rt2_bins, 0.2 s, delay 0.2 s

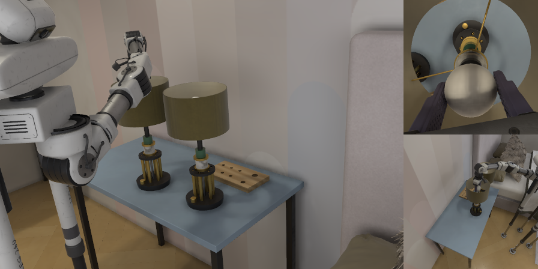R 277 669 400, 0 0 -100, -65 76 0, 58. Base. Camera 658 -878 802, -9 93 -35, 99 6 -8

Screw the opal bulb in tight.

0 128 128 128 127 129 44 128 128 128 128
